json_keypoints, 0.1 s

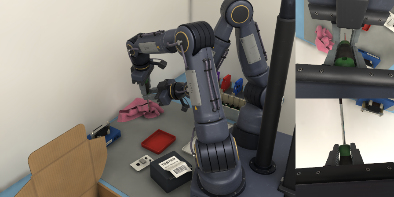R 478 -29 235, 93 7 -35, -17 95 -26, 26. L 480 -20 266, 9 -25 -96, -17 95 -26, 32. Base. Camera -246 932 939, 52 -68 -52, -81 -58 -5
{"right": {"points": [366.1, -37.2, 277.2, 482.1, -50.9, 241.3, 474.5, -7.1, 229.5]}, "left": {"points": [469.2, 9.6, 381.3, 475.4, 4.5, 258.7, 484.2, -45.4, 272.5]}, "base": [0.0, 0.0, 0.000]}

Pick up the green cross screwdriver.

{"right": {"points": [365.7, -37.1, 277.3, 479.6, -38.3, 238.1, 476.3, -19.3, 233.0]}, "left": {"points": [469.4, 9.8, 381.7, 478.1, -10.6, 263.4, 481.5, -29.7, 268.6]}, "base": [0.2, 0.2, 0.000]}
